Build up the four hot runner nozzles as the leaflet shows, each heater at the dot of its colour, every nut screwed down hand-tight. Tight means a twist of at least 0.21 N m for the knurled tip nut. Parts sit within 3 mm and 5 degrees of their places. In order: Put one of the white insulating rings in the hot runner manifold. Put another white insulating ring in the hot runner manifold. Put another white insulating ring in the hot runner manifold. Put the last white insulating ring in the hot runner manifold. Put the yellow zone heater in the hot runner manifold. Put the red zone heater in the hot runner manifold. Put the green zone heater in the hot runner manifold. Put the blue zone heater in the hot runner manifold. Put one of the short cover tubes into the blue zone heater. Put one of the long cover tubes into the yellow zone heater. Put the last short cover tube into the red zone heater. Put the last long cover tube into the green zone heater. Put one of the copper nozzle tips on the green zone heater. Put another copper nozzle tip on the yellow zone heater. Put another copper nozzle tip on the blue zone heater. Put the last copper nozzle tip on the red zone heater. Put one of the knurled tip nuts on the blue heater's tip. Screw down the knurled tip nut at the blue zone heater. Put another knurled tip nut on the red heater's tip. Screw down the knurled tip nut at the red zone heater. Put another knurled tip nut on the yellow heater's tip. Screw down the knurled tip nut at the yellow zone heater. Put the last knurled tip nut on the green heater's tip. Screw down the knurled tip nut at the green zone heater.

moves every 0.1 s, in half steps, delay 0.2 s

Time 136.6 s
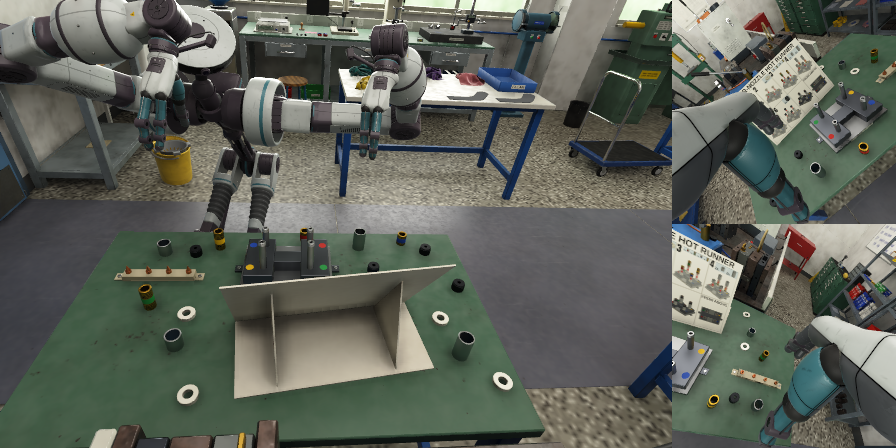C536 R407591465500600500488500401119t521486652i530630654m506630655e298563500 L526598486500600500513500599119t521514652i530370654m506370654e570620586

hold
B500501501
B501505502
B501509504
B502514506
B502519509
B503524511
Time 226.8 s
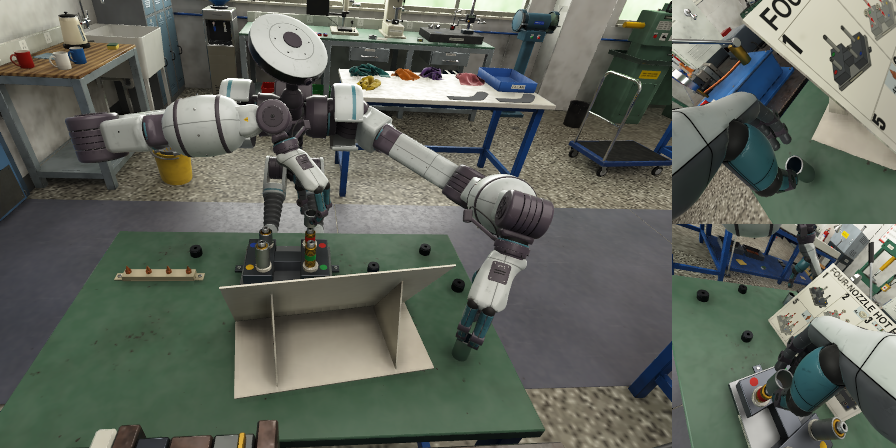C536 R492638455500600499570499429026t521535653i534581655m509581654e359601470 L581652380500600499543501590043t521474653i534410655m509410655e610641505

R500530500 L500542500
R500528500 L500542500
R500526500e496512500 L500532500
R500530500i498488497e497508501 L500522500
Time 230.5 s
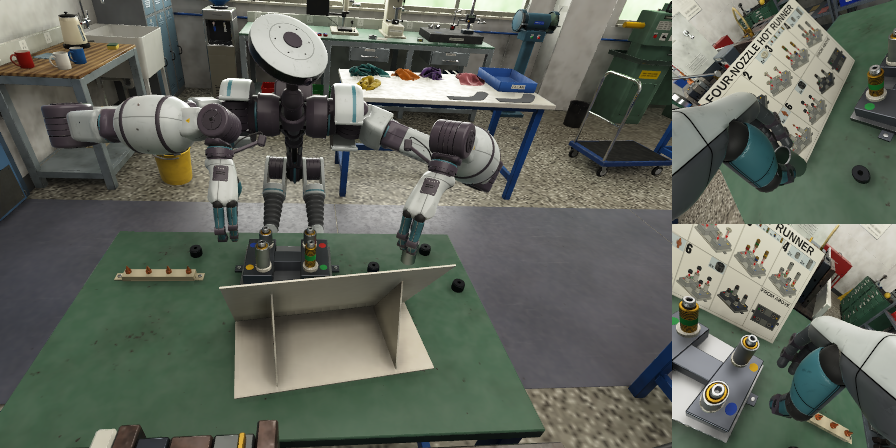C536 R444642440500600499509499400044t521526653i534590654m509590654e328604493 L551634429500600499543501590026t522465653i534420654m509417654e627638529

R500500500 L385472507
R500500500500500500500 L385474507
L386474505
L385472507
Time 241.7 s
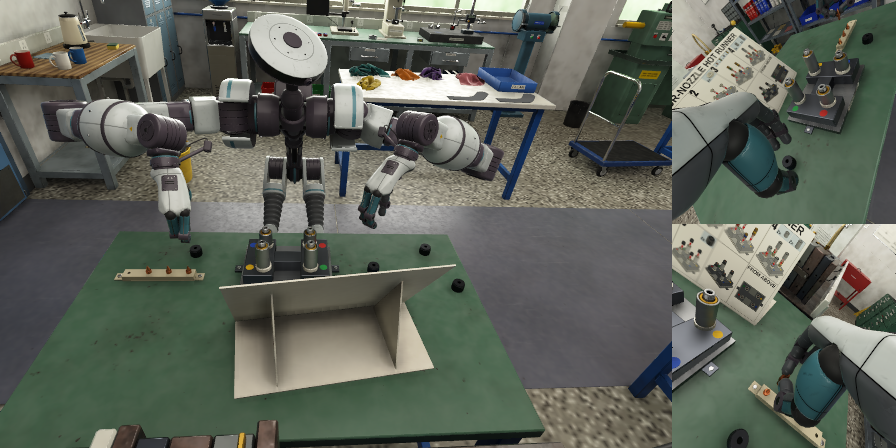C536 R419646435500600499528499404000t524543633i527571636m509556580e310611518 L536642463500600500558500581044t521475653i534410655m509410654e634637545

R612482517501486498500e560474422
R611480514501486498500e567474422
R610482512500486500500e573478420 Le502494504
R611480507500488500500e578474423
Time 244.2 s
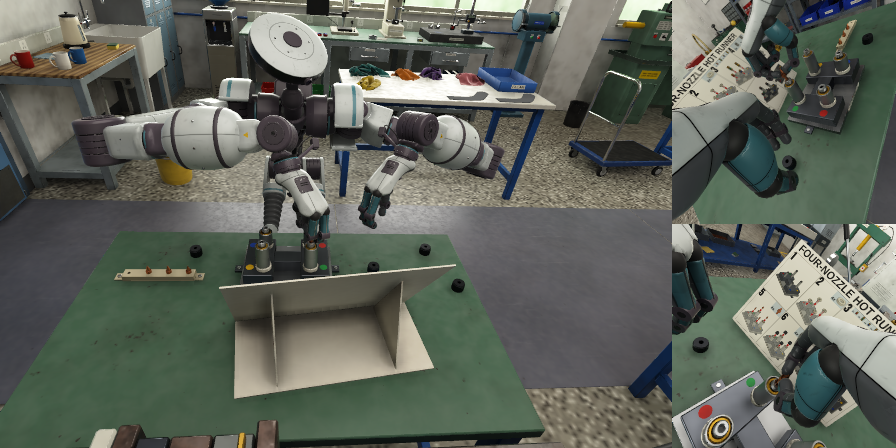C536 R494640432500600499557499418000t524543633i527571636m509556580e364601468 L536642463500600500558500581044t521475653i534410655m509410654e634636546

R500510500
hold
R500502500
hold
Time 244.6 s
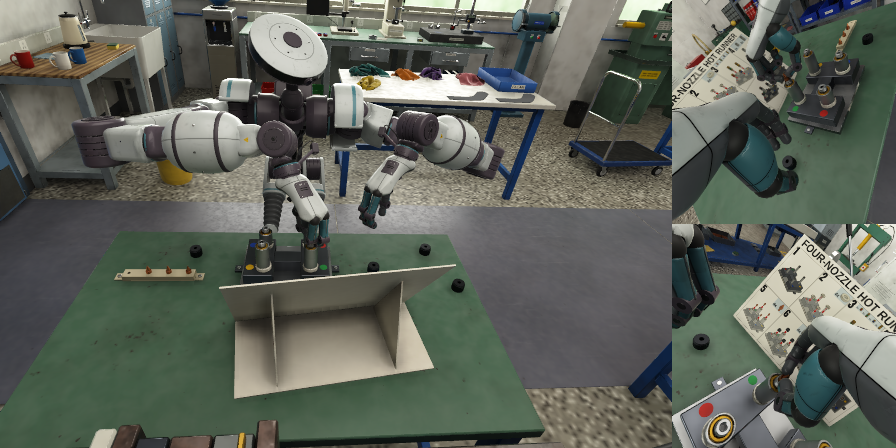C536 R494643432500600499557499418000t524543633i527571636m509556580e363603467 L536642463500600500558501581044t521475653i534410655m509410654e634636546

hold
Rt500502499i500498499
Rt499500500i500499500
R500502500500502500500t500499500i500501500
hold
R500502500500502500500t500498500i500502500
R500498500t500498500i500502500
R500480500t500495500i499506500m500500501
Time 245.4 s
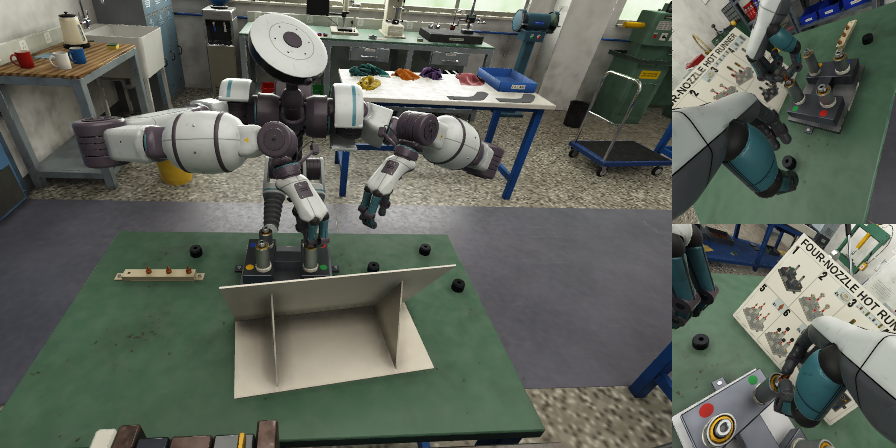C536 R494643432501600499556499417001t524542633i527571635m509556580e363603467 L536642463500600500558500581044t521475653i534410655m509410654e634636546

R498462499500498500500t500497500m500499506
R491446499500500500500m500500507
R477444500500504500500m500500508e487468513 Le500498500
R444462499500510500500m500500507e464476525
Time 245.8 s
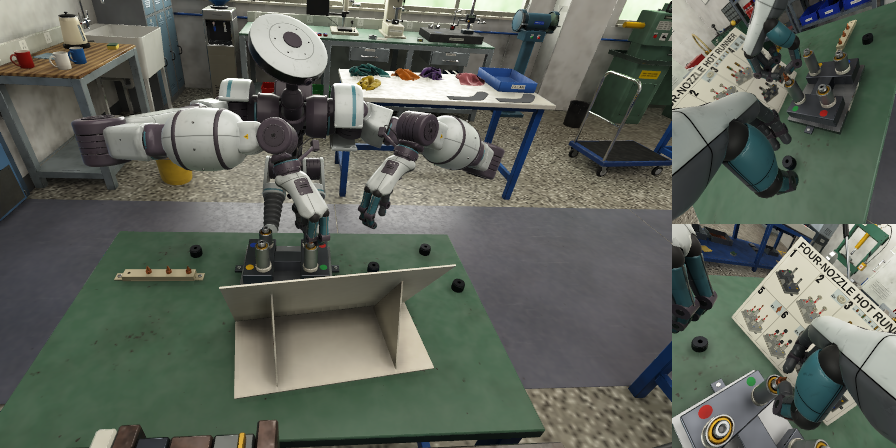C536 R493640432501600499556499417007t524538633i527576635m509555582e363601468 L536642463500600500558500581044t521475653i534410655m509410654e634636546

R415488497500514500500t500501500e432496538
R392514497500516500500e414514548
R385524495500518500500e414522553
R385536495502518501500m500500501e413526557
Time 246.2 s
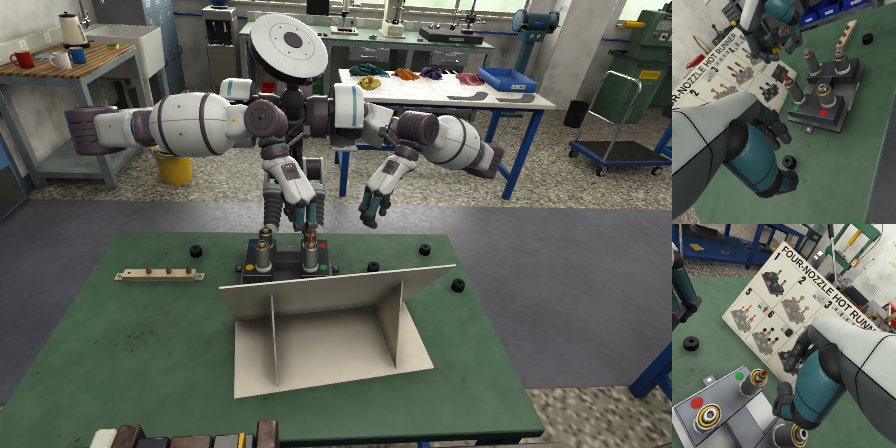C536 R484632432501600499551499414008t524538633i526578636m509555592e356598472 L536642463500600499558501581044t521475653i534410655m509410654e634636546

R390538496502518501500
R389540497502518501500
R387538496501518503500e424530566
R387538496501516503500e425526572
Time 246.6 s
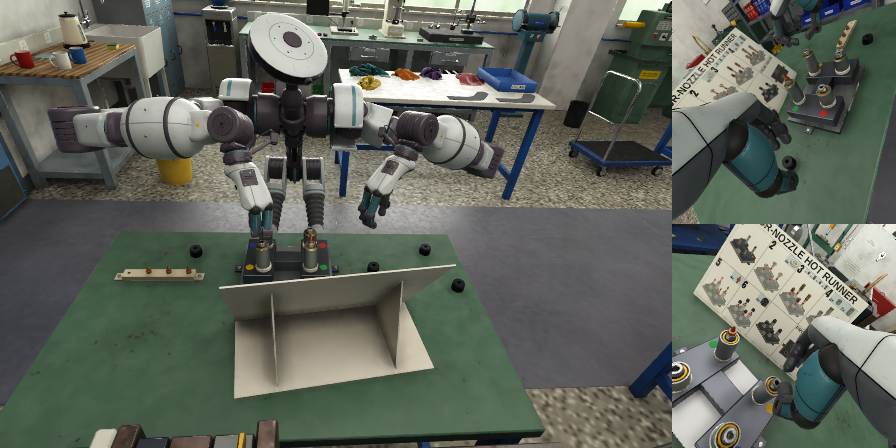C536 R461639431501600499540499408007t524539633i526578636m509555593e338603484 L536642463500600499558501581044t521475653i534410655m509410654e634636546

R389540497500516500500e432520576
R390538496500518500500
R388536495500518500500
R387538496501518503500
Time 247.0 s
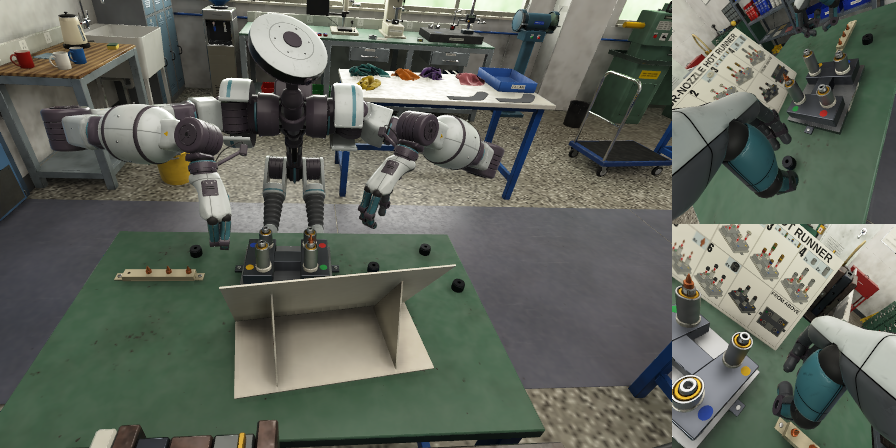C536 R438647430501600499529499404007t524539633i526578636m509555593e323609499 L536642463500600500558501581044t521475653i534410655m509410654e634636546

R389542497501518503500
R402540496500516500500e458516573
R418540496500514500500e467510562
R445534497500510500500
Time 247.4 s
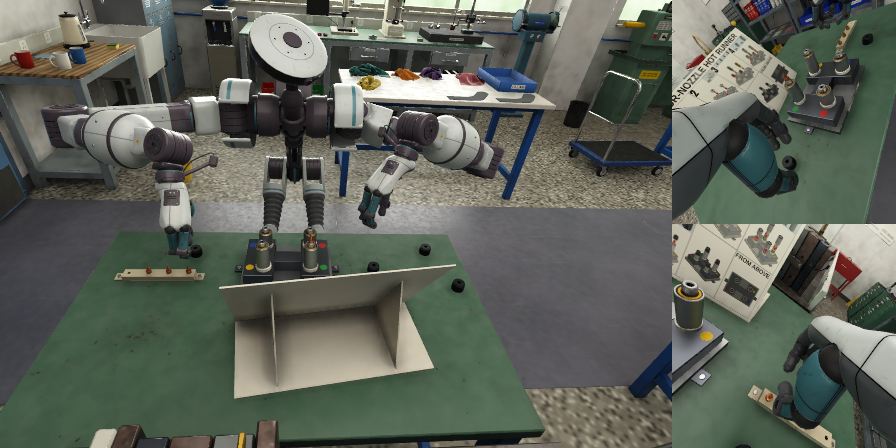C536 R415654429500600499516499401007t524539633i526578636m509555593e311614515 L536642463500600499558501581044t521475653i534410655m509410654e634636546

R469530500499508502500
R489518498499504502500
hold
R500500500
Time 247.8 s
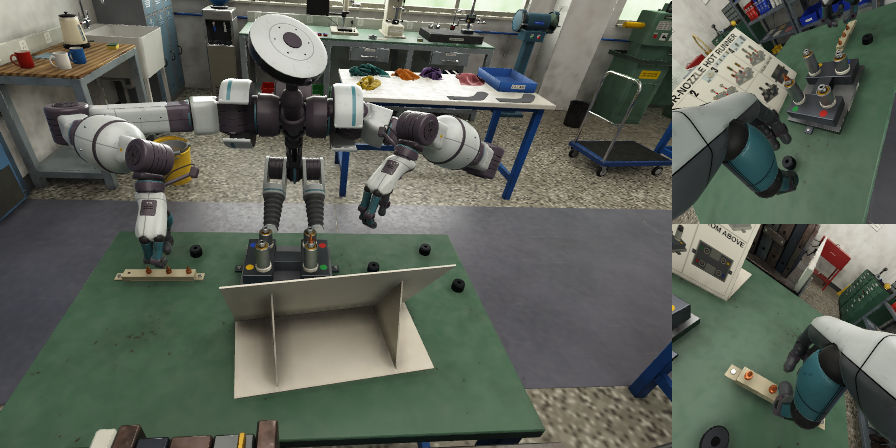C536 R402662429501600499509499400007t524539633i526578636m509555593e306616525 L536642463500600499558501581044t521475653i534410655m509410654e634636546

hold
hold
hold
R500514500
R500530500
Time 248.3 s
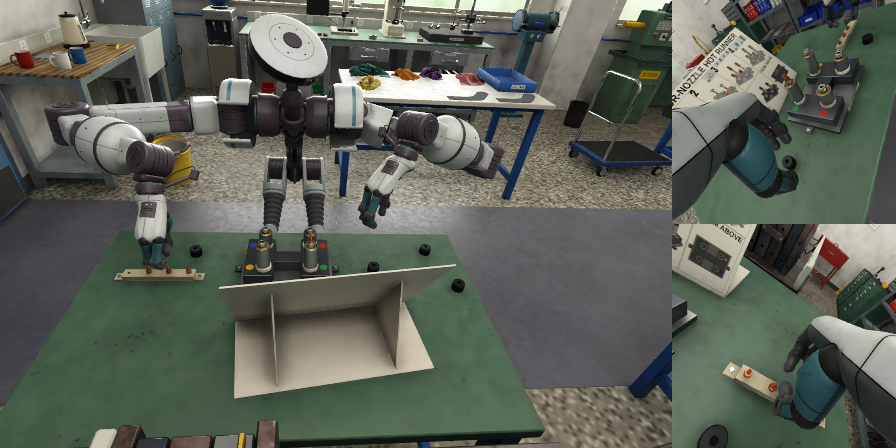C536 R402662429500600499508499400007t524539633i526578636m509555593e306617525 L536642463500600500558501581044t521475653i534410655m509410654e634636546

R498540499
R498540499
R500534500
R501524503
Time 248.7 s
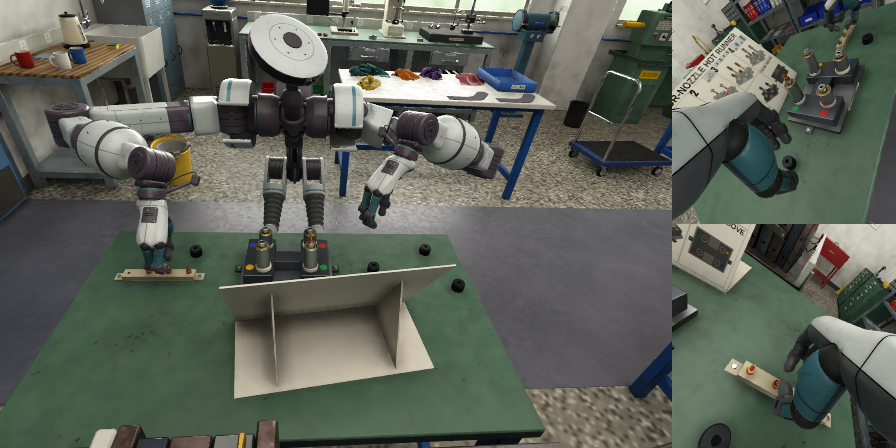C536 R402667429500600499508499400007t524539633i526578636m509555593e306618525 L536642463500600500558501581044t521475653i534410655m509410654e634636546

R500510500
R500504500
hold
hold
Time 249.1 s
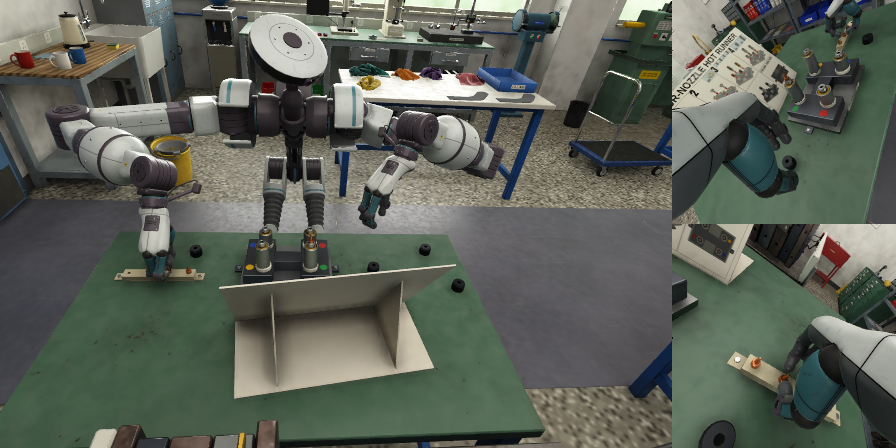C536 R402672429500600499508499400007t524539633i526578636m509555593e306620525 L536642463500600500558501581044t521475653i534410655m509410654e634636546

Rt500502500i500498500
Rt500505500i500495500
hold
Rt500504500i501495500
Rt500503500i501495500
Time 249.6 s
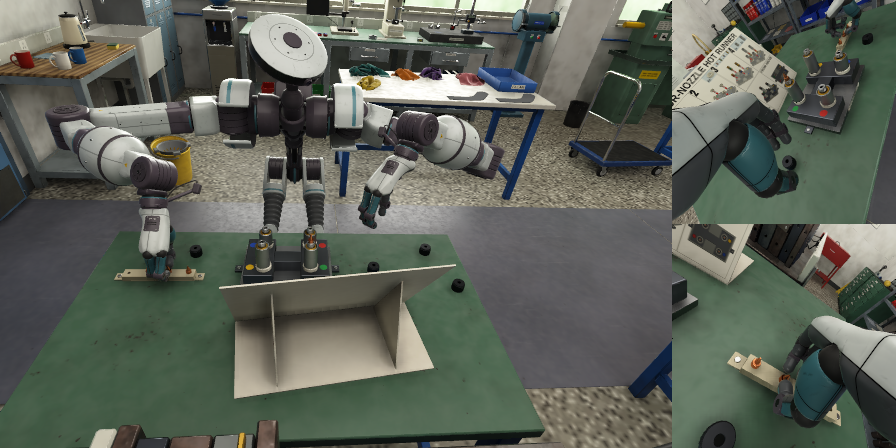C536 R402672429500600499508499400002t524542633i527575636m509555593e306620525 L536642463500600500558501581044t521475653i534410655m509410654e634636546

Rt500503500i501495500
Rt500500499i500499499
Rt501502497i501497497m500500497
R500500500i500497497m500499496
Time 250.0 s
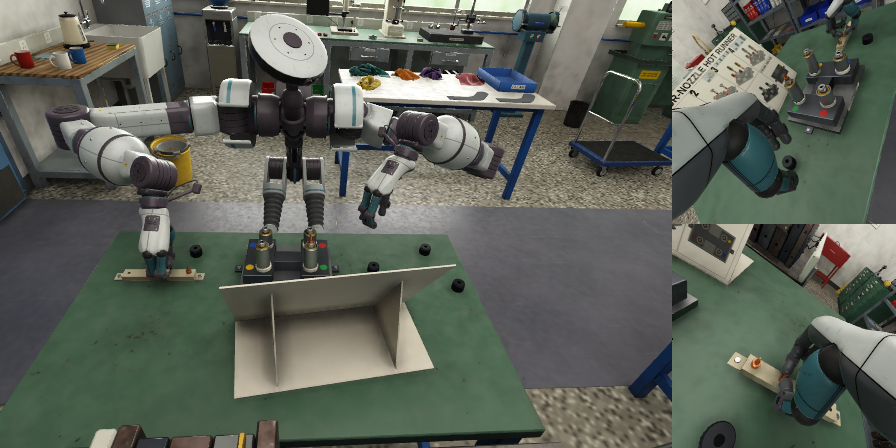C536 R402672429500600499508499400000t524544634i527571637m509555593e306620525 L536642463500600500558501581044t521475653i534410655m509410654e634636546

R500492500t501504498i501496498
R500484500i500496499m500500496
R500478500t500504499i500497499m500500496
R500476500t500503499i500498499m500500496
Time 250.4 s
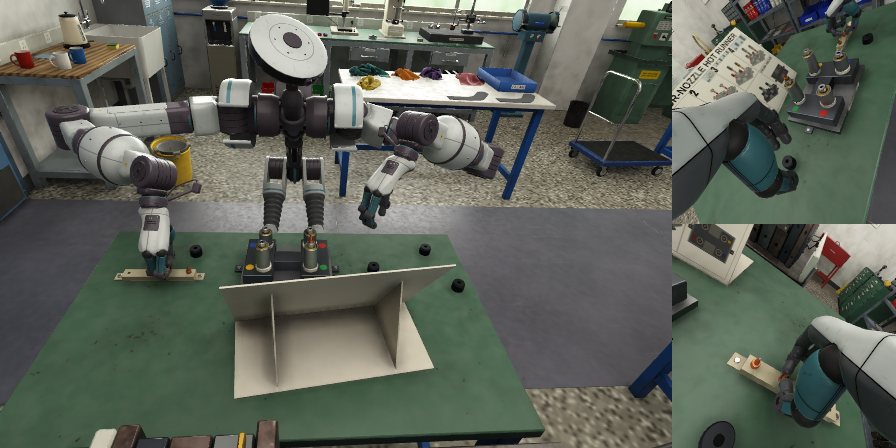C536 R402671429500600499508499400000t524543633i527571635m509554589e306620525 L536642463500600500558500581044t521475653i534410655m509410654e634636546

R510468499500496500500m500500497
R525460501500490500500e510482483
R551450501500484500500m500501500 Le498502499
R574446501500480500500
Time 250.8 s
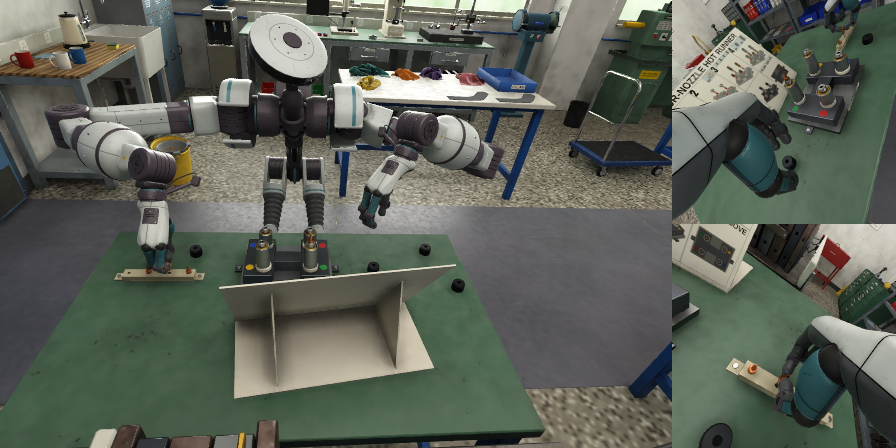C536 R403666429500600499510499400000t524543633i527571636m509554584e306619525 L536642463500600500558500581044t521475653i534410655m509410654e634636546

R592448500502478501500
R597450499502478501500e541476429
R599452500501478498500e548470429
R599452502501478498500e549472432
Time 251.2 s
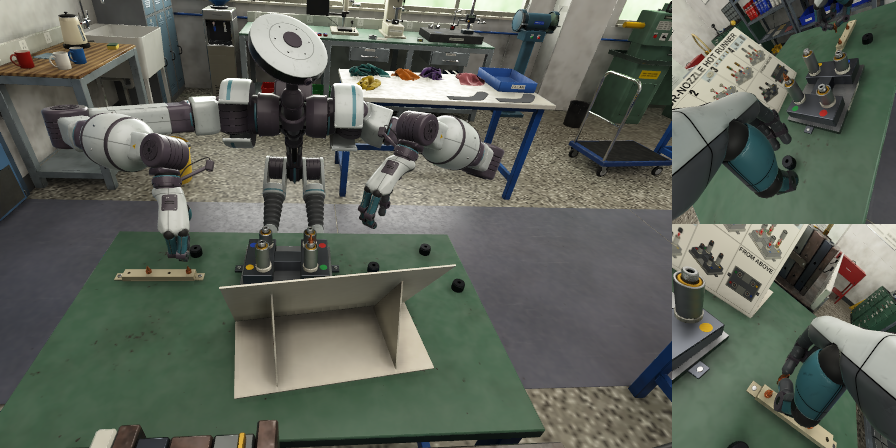C536 R418655429500600499524499403000t524543633i527571636m509555585e311615515 L536642463500600500558500581044t521475653i534410655m509410654e634636546

R599452502500476500500e555476430
R599452500500476500500e558472432
R599452500500476500500e558470437
R598452501499478497500e560472441
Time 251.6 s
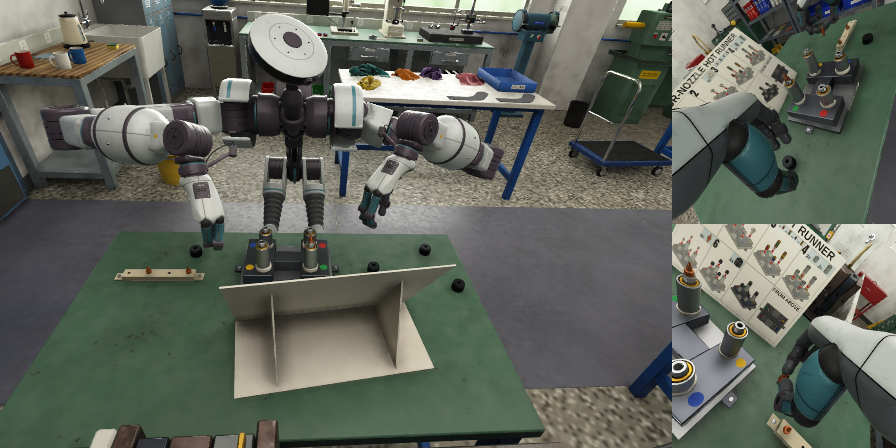C536 R438646429499600499539500408000t524543633i527571636m509555585e321609501 L536642463500600500558500581044t521475653i534410655m509410654e634636546

R591462502499480497500
R575474499500482500500
R554490500500488500500
R532504501501492498500
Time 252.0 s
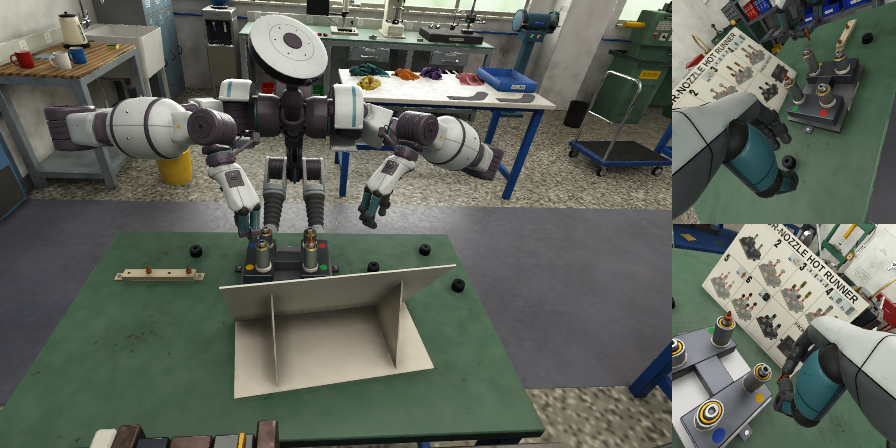C536 R458637429500600499552499415000t524543633i527571636m509555585e333604488 L536642463500600500558500581044t521475653i534410655m509410654e634637545

R513508501499496497500i500497499
hold
hold
hold
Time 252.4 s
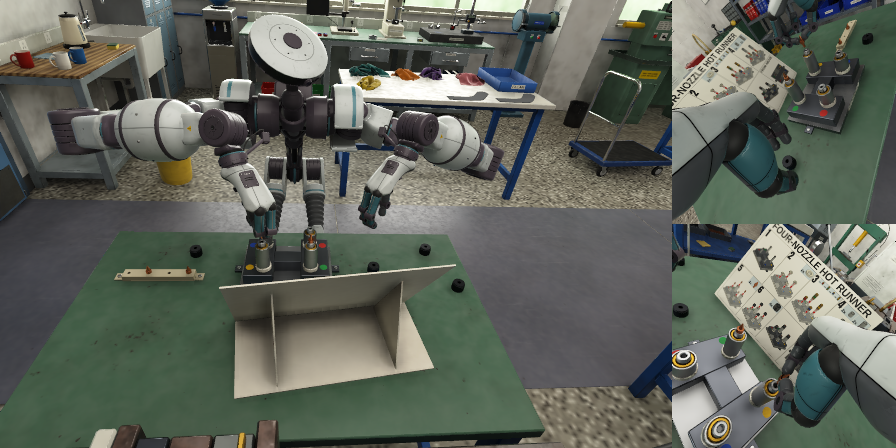C536 R464637429500600499557500418000t524543633i527571636m509555585e339604483 L536642463500600500558500581044t521475653i534410655m509410654e634637546

R500508500
R500516500
R500520500
R500518500
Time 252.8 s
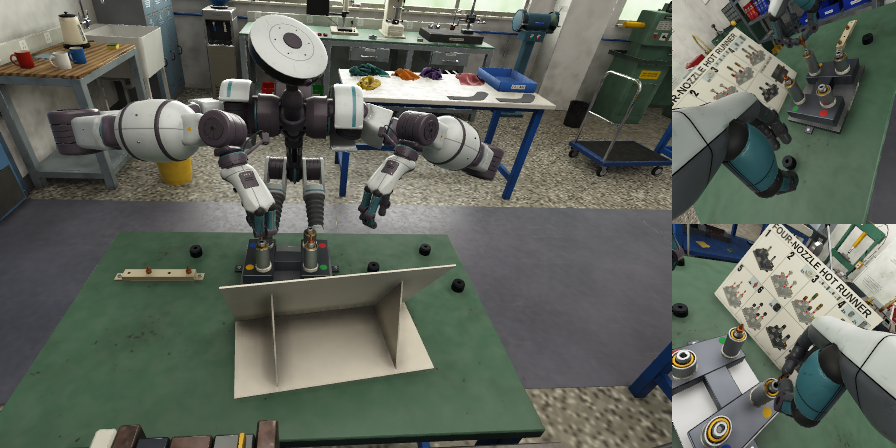C536 R464638429500600499557499418000t524543633i527571636m509555585e339604483 L536642463500600500558501581044t521475653i534410655m509410654e634637546

R500520500e499500502
R500520500
R498514499
hold
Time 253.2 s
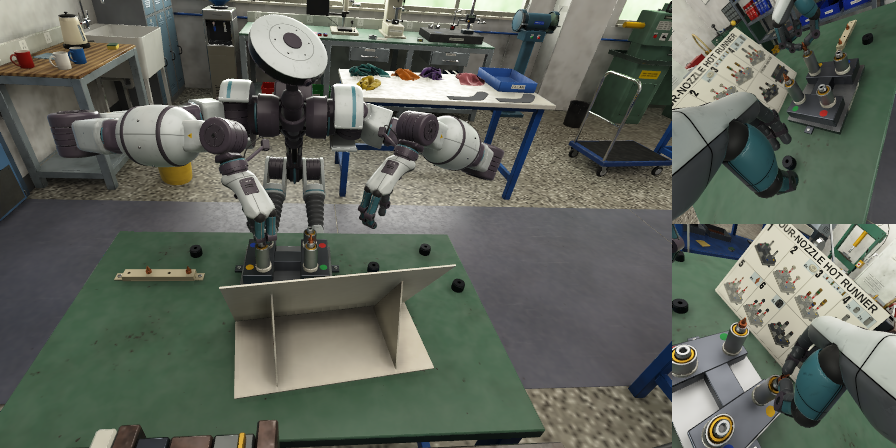C536 R464642429500600499557499418000t524543633i527571636m509555585e338605483 L536642463500600500558500581044t521475653i534410655m509410654e634637546

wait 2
Rt500502499i500498499
R500502500500502500500t500501500i500499500
Rt500499500i500501500
hold
R500502500500502500500t500498500i500502500
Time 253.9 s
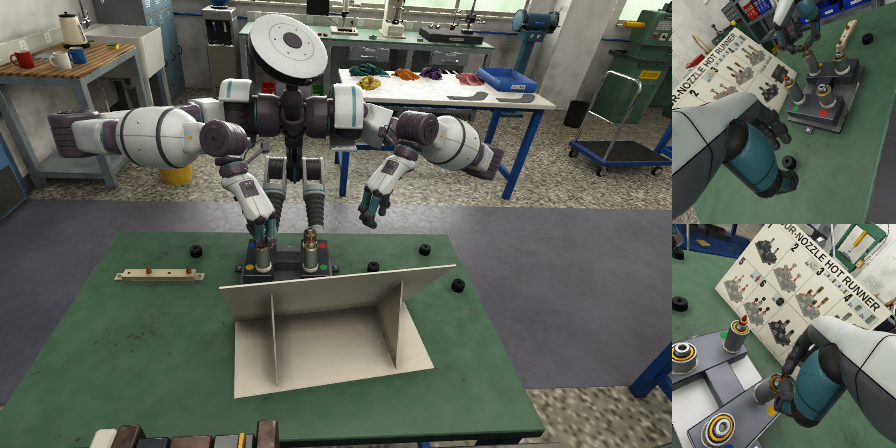C536 R463643429500600499556499417000t524543633i527571636m509555585e338606484 L536642463500600500558501581044t521475653i534410655m509410654e634637546

R500498500t500498500i500502500
R500482500500500500500t500495500i499506500
R500464500500498500500t500496500m500499504
R493448500500500500500t500498500m500499506
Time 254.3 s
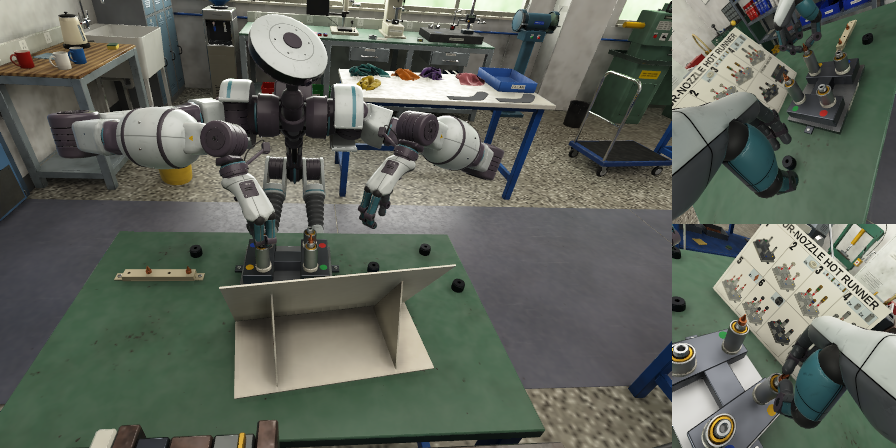C536 R463643429500600499555499417002t524541633i527573636m509555585e338606484 L536642463500600500558500581044t521475653i534410655m509410654e634637546

R481448500500504500500m500500506
R453466499500510500500m500500504e474484526
R426492499500514500500e451498545
R405518498500518500500e436514559
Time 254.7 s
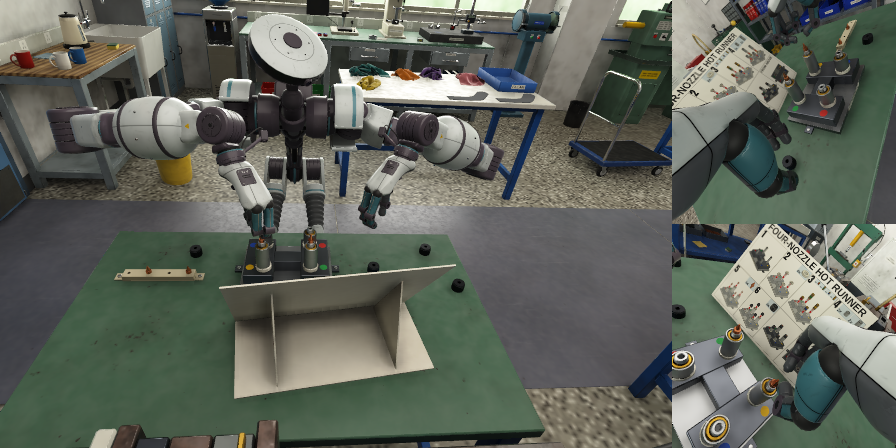C536 R462634429501600499555499416007t524538633i526578636m509554590e338603484 L536642463500600500558501581044t521475653i534410655m509410654e634637546

R396534497500520500500m500500501e435526563
R396546497502520501500e436532566
R396548497502520501500e438530570
R398550498502520501500e445524570
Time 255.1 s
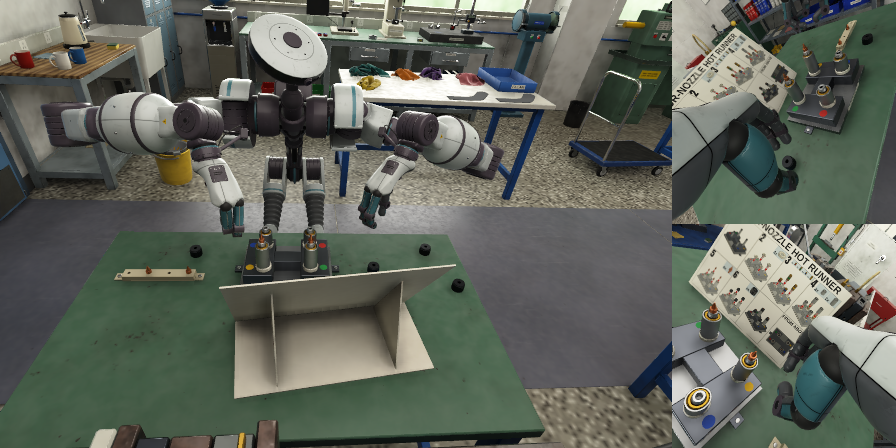C536 R445636429501600499545498411007t524538633i526578636m509554592e326605495 L536642463500600500558501581044t521475653i534410655m509410654e634636546

R398548498499522502500
R398548498499522502500
R398548498500520500500
R398550498502520501500
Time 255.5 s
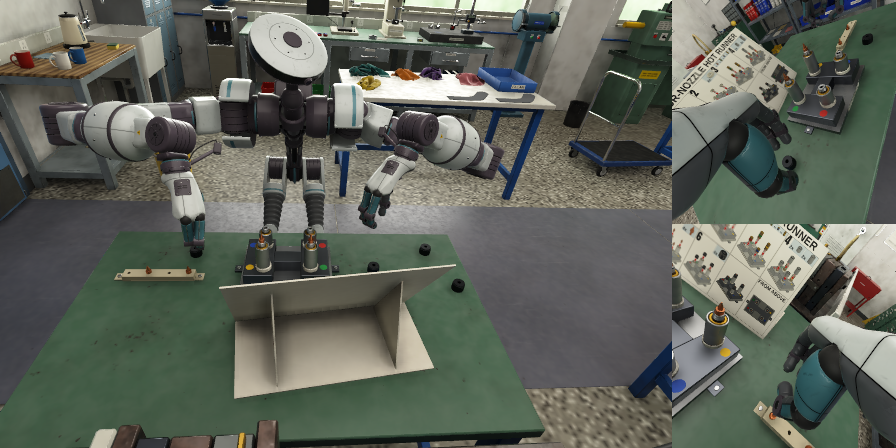C536 R424646428501600499531499405007t524538633i526578636m509554593e315610510 L536642463500600499558501581044t521475653i534410655m509410654e634636546

R399548496500520500500
R409544498499518502500e470512564
R421536498499516502500e475506555
R444526499500512500500
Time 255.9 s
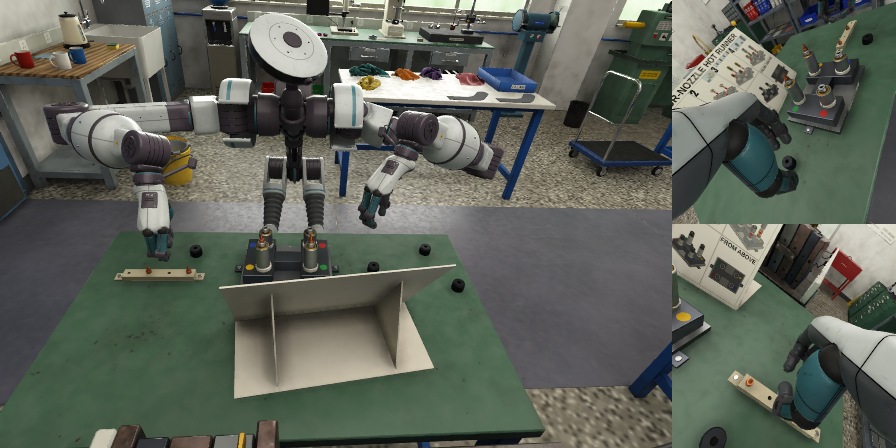C536 R403656428501600499517499402007t524538633i526578636m509554593e306616525 L536642463500600500558501581044t521475653i534410655m509410654e634636546

R463518499500508500500
R482510498
hold
hold
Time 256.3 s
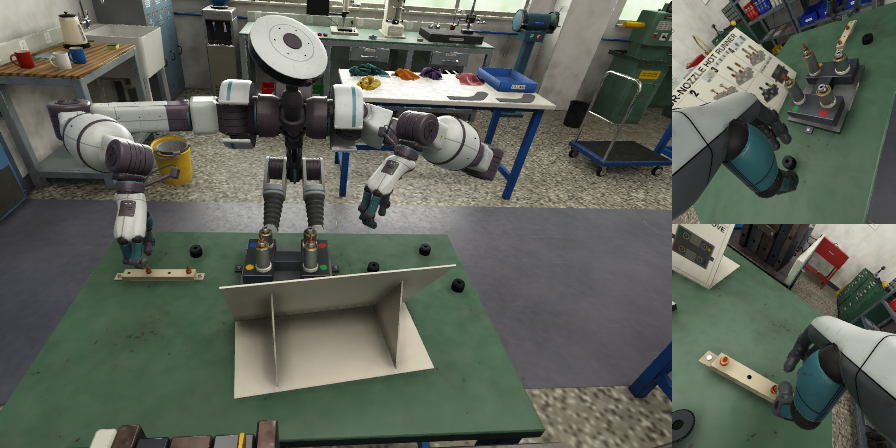C536 R390662428501600499509499400007t524538633i526578636m509554593e302617534 L536642463500600499558501581044t521475653i534410655m509410654e634637546

hold
R500514500
R500528500
R500540500
